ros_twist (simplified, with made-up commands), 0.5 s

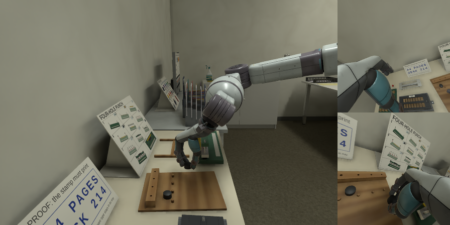R 751 -193 75, 1 0 -100, 65 -76 1, 21, tips 21 34 153, 34 77 155, 9 75 154. L 725 149 590, 0 0 -100, -99 -12 0, 119, tips 22 14 152, 30 -130 154, 6 -130 154. Camera 868 541 479, -7 -96 -26, -100 8 -4

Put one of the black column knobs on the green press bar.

right_twist: {linear: {x: -0.082, y: -0.105, z: 0.075}, angular: {x: -0.01, y: -0.01, z: 0.72}}
right_gripper: {position: 0.006}
right_thumb: {thumb_x: 0.000, thumb_y: 0.002, thumb_z: 0.000}
right_index: {index_x: 0.000, index_y: -0.002, index_z: -0.001}
right_middle: {middle_x: 0.000, middle_y: 0.000, middle_z: 0.000}
left_twist: {linear: {x: 0.000, y: 0.000, z: 0.000}, angular: {x: 0.00, y: 0.00, z: 0.00}}
left_gripper: {position: 0.119}
left_thumb: {thumb_x: 0.000, thumb_y: 0.000, thumb_z: 0.000}
left_index: {index_x: 0.000, index_y: 0.000, index_z: 0.000}
left_middle: {middle_x: 0.000, middle_y: 0.000, middle_z: 0.000}
